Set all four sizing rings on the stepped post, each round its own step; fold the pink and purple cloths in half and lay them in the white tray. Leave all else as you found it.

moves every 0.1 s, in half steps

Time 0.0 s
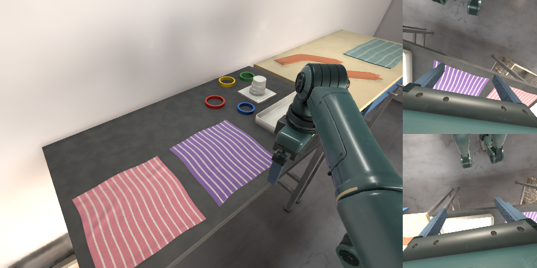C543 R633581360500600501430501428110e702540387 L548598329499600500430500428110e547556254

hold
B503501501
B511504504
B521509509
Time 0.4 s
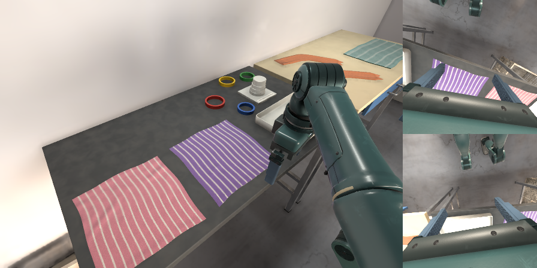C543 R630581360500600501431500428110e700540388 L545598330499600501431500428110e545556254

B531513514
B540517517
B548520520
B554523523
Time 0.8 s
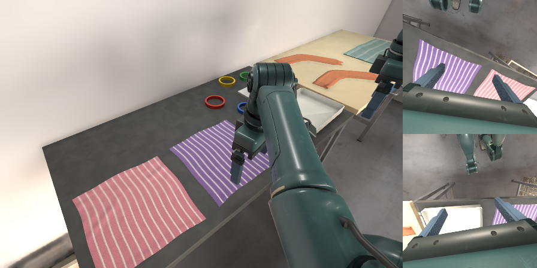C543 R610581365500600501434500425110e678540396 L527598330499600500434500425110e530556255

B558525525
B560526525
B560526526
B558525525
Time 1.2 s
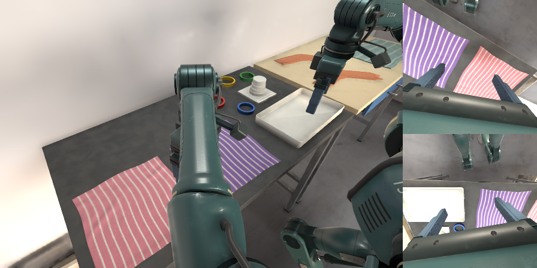C543 R572581370500600501441501419110e641540406 L493598328499600500441500419110e505556254

B555523523
B550521521
B543518519
B535515515
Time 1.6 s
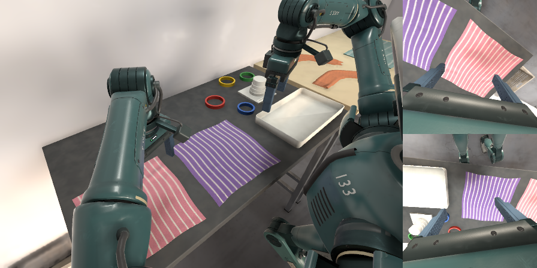C543 R545581372500600501446501416110e610540413 L469598325499600500446500416110e485556252

B526511511
B515506507
B505502503
hold
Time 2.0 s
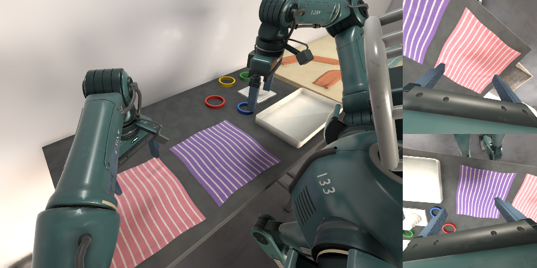C543 R538581372500600501448501415110e599540415 L462598324499600500448500415110e478556251

hold
hold
hold
hold
R497506512499514497500
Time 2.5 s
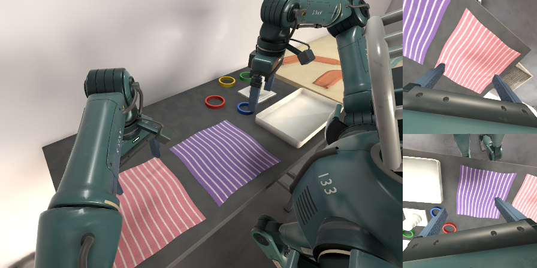C543 R538581373500600501447501415110e600540415 L463598324499600500448500415110e478556251

R492514525497532497500
R488522541495552496500
R485528550496566494500e512510509
R482532555493574495500e512510509
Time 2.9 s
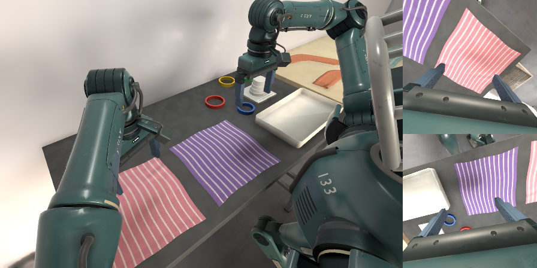C543 R535586382503600496417501445110e601542416 L463598324499600500448500415110e478556251

R482532557493576495500e513514511
R481534559493578497500e512516513
R480534561492580499500e515516512
R481534559492578499500e515516512
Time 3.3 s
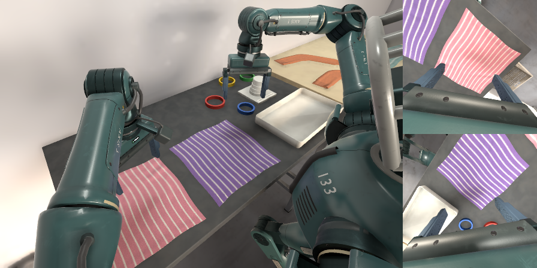C543 R531593395500599489400500502110e604546419 L463598324499600500448500415110e478556251

R479532558491578501500e512526518
R478532560492578503500e511534522
R478534562492578503500e513538522
R478534562494578504500e512536520
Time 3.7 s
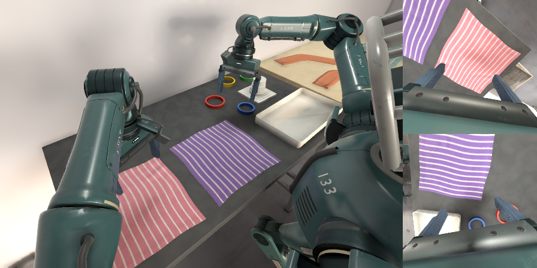C543 R526601408490598485418500557110e606552423 L463598324499600500448500415110e478556251

R478532562496578505500e513530516
R477532564495580507500e513532516
R476532566497580507500
R478534567497578507500e508528512
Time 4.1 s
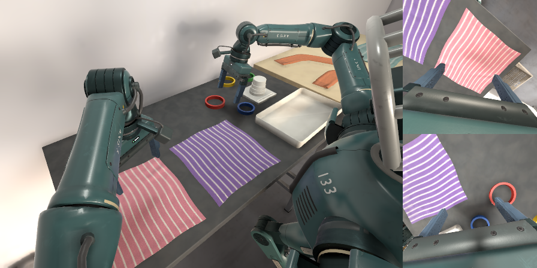C543 R521608422477597491465500594110e609559427 L463598324499600500448500415110e478556251

R479532565499578508500e504526510
R478532567501580509500e502520507
R480532567503580510500e495518507
R482532568503580510500
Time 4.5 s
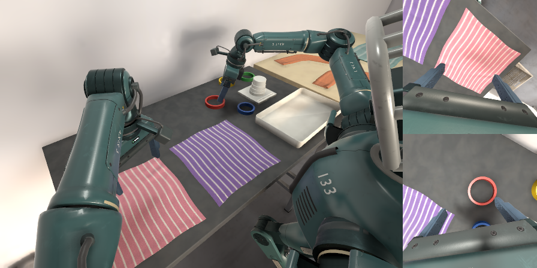C543 R516615437470595507524500597110e609564429 L463598324499600500448500415110e478556251

R482532568503578508500e479510505
R483530564506572507500e473512504
R487526555506564507500
R493524534505540504500
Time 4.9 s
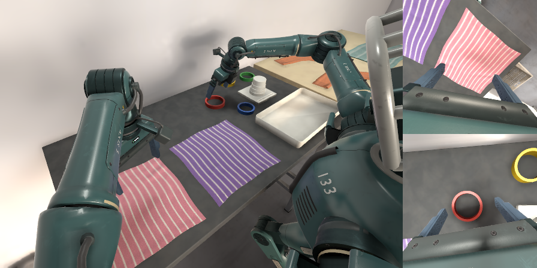C543 R513620449472593524565500576110e603566429 L463598324499600500448500415110e478556251

R499522514502518501500
R500514504
hold
hold
hold
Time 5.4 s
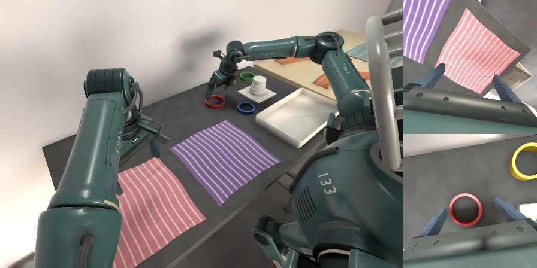C543 R512624451474593526571500571110e602567429 L463598324499600500448500415110e478556251

hold
R494506489500500500495
R489514478
R491528479
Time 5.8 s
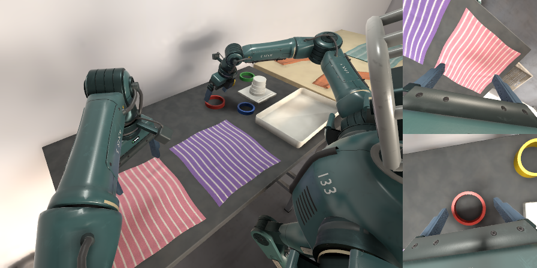C543 R511626448474593526571500571105e601567429 L463598324499600500448500415110e478556251

R495538485
R498536493
R499526497
R500512500
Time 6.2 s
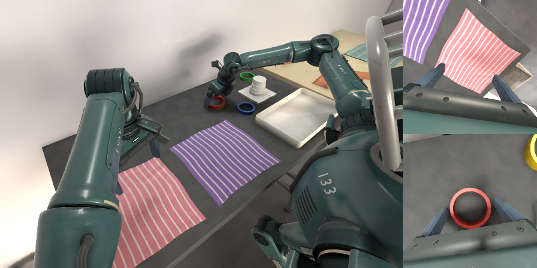C543 R510632447474593526571500571105e600569430 L463598324499600500448500415110e478556251

hold
hold
R500500500500500500472
hold
hold
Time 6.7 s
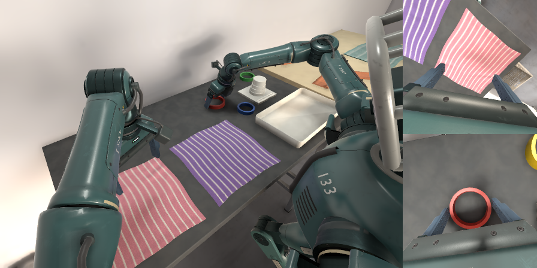C543 R510632447474593526571500571097e600569430 L463598324499600500448500415110e478556251

hold
hold
hold
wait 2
R500482500
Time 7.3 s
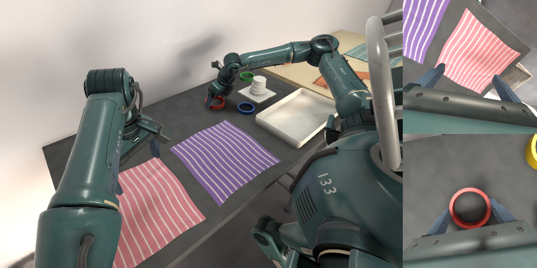C543 R510633447474593526571500571086e600569430 L463598324499600500448500415110e478556251

R500462500
R500436500
R502418501
R511410504500504500500
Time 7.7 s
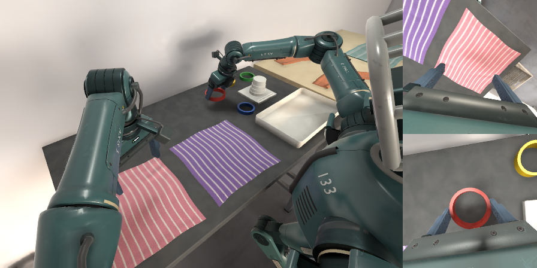C543 R511620447474593526571500571086e601565429 L463598324499600500448500415110e478556251

R526412510500506500500
R553432519500512500500
R577458528500518500500
R590482533500520500500
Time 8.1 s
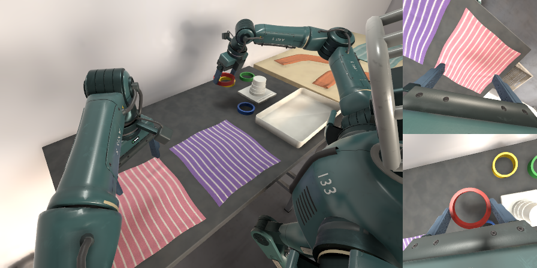C543 R519606450475593528575500566086e610563428 L463598324499600500448500415110e478556251

R594496535500520500500
R596502536501520498500
R594502535499522497500e567532494
R594500535498522499500e561532492
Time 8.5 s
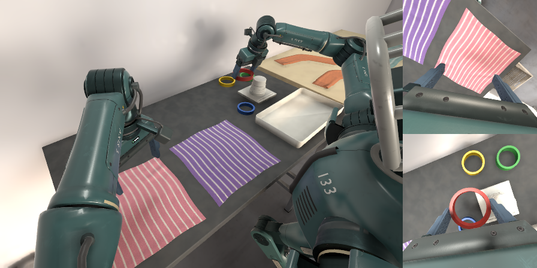C543 R542604459480593532586500551086e626571428 L463598324499600500448500415110e478556251

R592502534500520500500
R579510529501518498500
R560516522501514498500
R532520513
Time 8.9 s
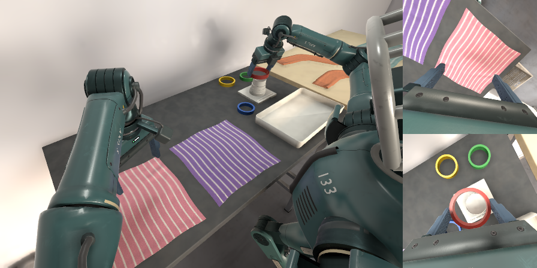C543 R559606466485593535592500539086e637580427 L463598324499600500448500415110e478556251

R511522504
R500516500
hold
hold
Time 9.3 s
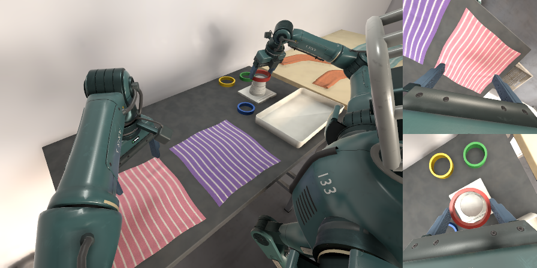C543 R561609466485593535592500539086e638582426 L463598324499600500448500415110e478556251

hold
hold
R500516504
R501534509
R502556507
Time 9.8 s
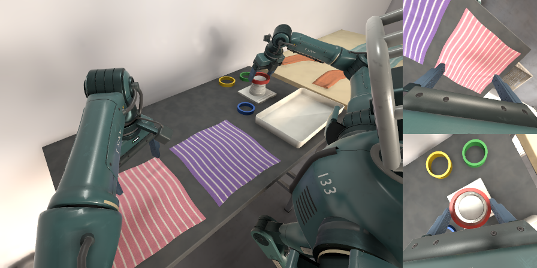C543 R561614467485593535592500539086e638583426 L463598324499600500448500415110e478556251

R501570503
R500562500
R500546500
R500534500
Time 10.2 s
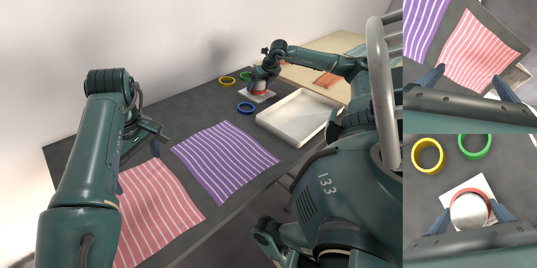C543 R561626468486593535592500539086e640586426 L463598324499600500448500415110e478556251

R501526498
R500518500
R500504500
hold
hold
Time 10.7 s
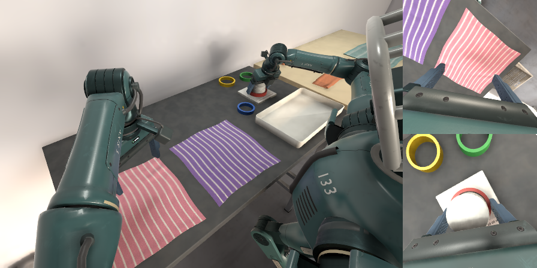C543 R561629467485592535592500539086e641588425 L463598324499600500448500415110e478556251

R500502500498500499515
hold
hold
hold
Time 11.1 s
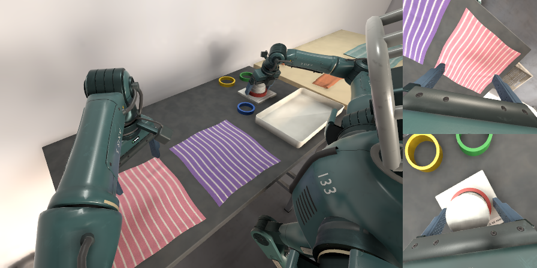C543 R561629467485593535592500539101e641587425 L463598324499600500448500415110e478556251

hold
hold
R500482500
R499460502
R499436502
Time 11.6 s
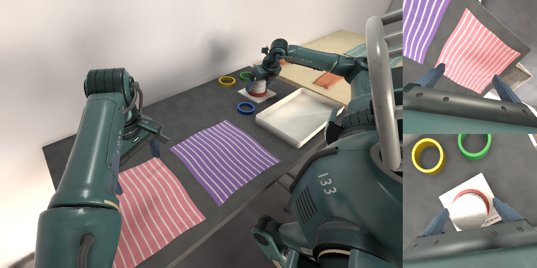C543 R561625468485593535592500539101e640587426 L463598324499600500448500415110e478556251

R497422503
R484422513500498500500
R468434526500496500509
R446464543500494500500
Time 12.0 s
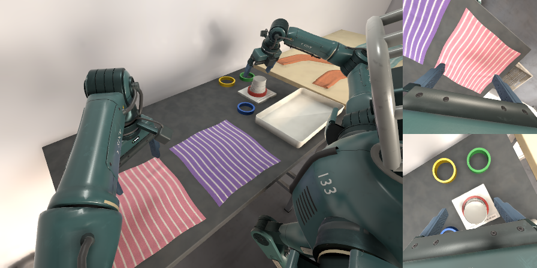C543 R557609470485593534592500540106e634580427 L463598324499600500448500415110e478556251

R431490559500494500500
R424502567500494500500
R425502565502492501500
R423502564502492501500
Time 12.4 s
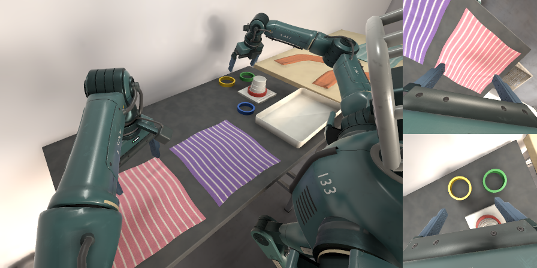C543 R539608485483593533589500546110e616571430 L463598324499600500448500415110e478556251

R428506562502492501500
R444522549502494501500
R463538535502496501500
R482552519
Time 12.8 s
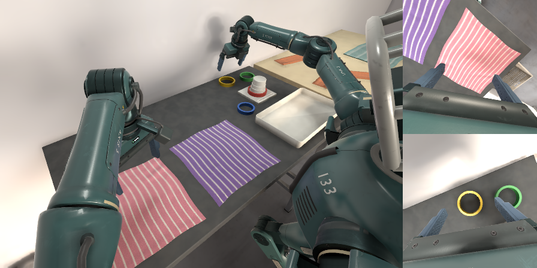C543 R529612494482593532587500549110e598571430 L463598324499600500448500415110e478556251

R495556507
R501544503
R500530500
R500516500
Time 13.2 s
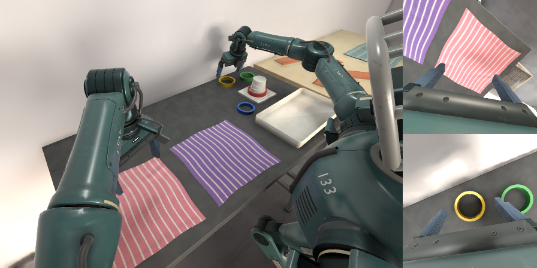C543 R528622494481593532587500549110e598575431 L463598324499600500448500415110e478556251

hold
hold
hold
hold
R496510499500500500490
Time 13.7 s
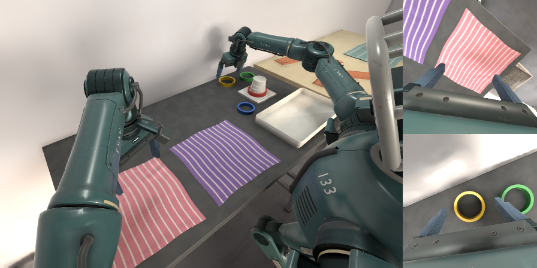C543 R528623495481593533587500549110e599575431 L463598324499600500448500415110e478556251

R495522496
R495534496
R496540499
R498534499
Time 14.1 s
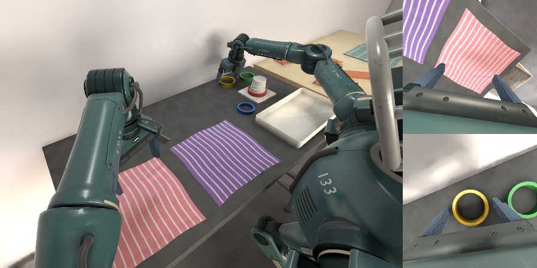C543 R527630494481593532587500549100e598577432 L463598324499600500448500415110e478556251

R500522500
R502510501
hold
hold
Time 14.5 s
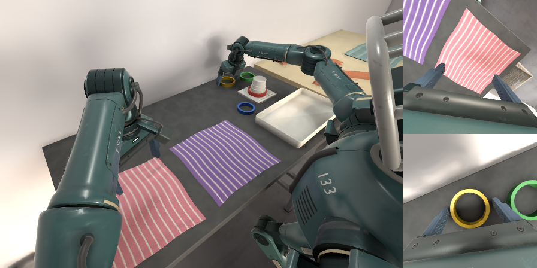C543 R527632494481593532587500549100e598578432 L463598324499600500448500415110e478556251

R500500500500500500472
hold
hold
hold
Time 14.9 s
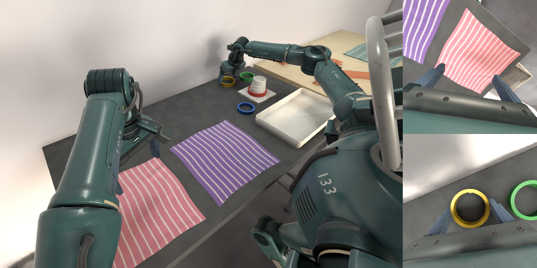C543 R527632494481593532587500549083e598578432 L463598324499600500448500415110e478556251

hold
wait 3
R500482500
R498460499
R498434499
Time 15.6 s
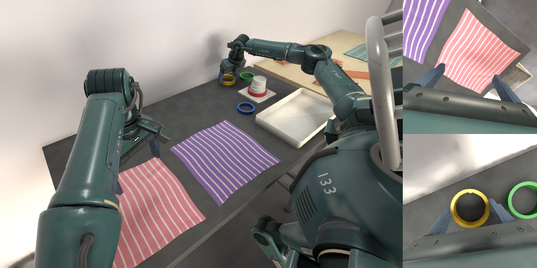C543 R527628494481593532587500549082e598577432 L463598324499600500448500415110e478556251

R501416498
R508408490
R523412481500502500500
R544436466500506500500e555470496
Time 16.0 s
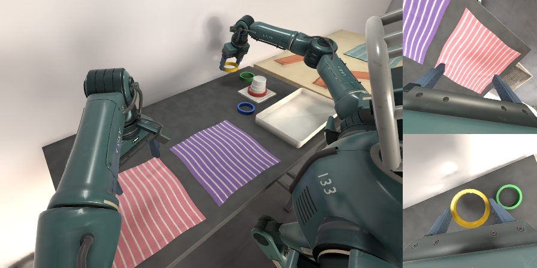C543 R529609492481593533587500549082e600570430 L463598324499600500448500415110e478556251

R563462450500508500500
R576484440498508499500
R579496437498508499500
R579502437498508499500
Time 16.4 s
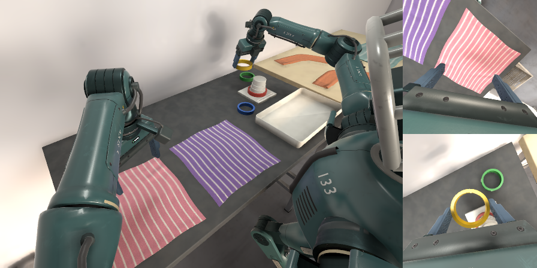C543 R545604480483592534590500543082e621571430 L463598324499600500448500415110e478556251

R578504438498508499500
R566508447498508499500
R551516458498506499500
R529524475
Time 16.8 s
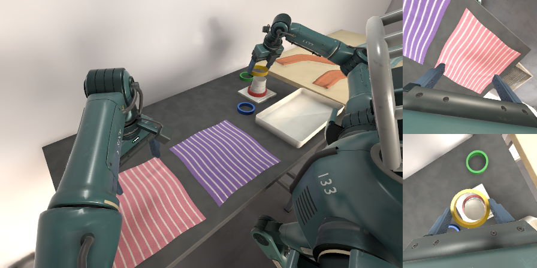C543 R559606469485593535592501539082e635581427 L463598324499600500448500415110e478556251

R512526492
R501518498
R500506500
hold
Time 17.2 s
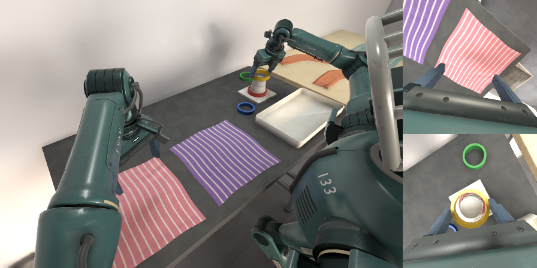C543 R561609468485593534592500538082e637583427 L463598324499600500448500415110e478556251

hold
hold
R500516500
R499532502
R499548502
